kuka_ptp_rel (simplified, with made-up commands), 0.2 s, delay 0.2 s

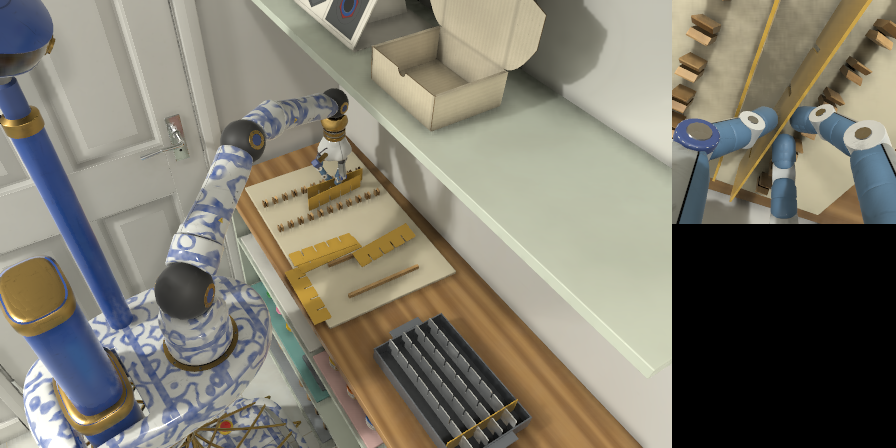R joints -39 63 -32 53 31 72 -69, 620 271 53, 0 1 -100, 15 99 1, 12, tips 0 -14 147, 12 7 147, -12 7 147. Torso joints 540. Base. Camera -97 -723 1126, 41 57 -72, 80 -60 -1

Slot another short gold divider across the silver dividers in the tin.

GRIP(0.0)
SET_thumb({thumb_x 0.0, thumb_y 0.3, thumb_z -0.3})
SET_index({index_x -2.8, index_y -1.5, index_z 0.1})
SET_middle({middle_x 2.4, middle_y -1.5, middle_z 0.1})
